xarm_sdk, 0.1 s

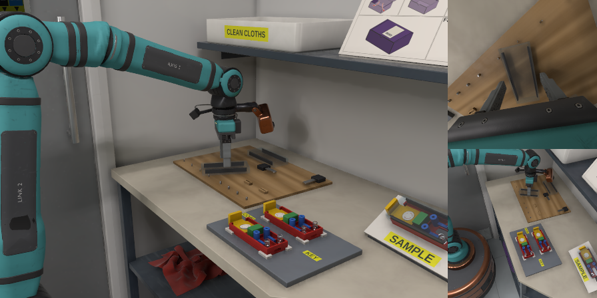R 666 58 47, 0 0 -100, 47 88 0, 71. Camera -48 -973 482, 54 78 -31, 82 -57 -2
arm.set_servo_cartesian([665.5, 58.0, 47.0, -179.8, 0.2, 151.8])
arm.set_gripper_position(550)

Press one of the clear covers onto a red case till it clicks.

arm.set_servo_cartesian([664.5, 58.7, 44.8, -179.8, 0.2, 151.8])
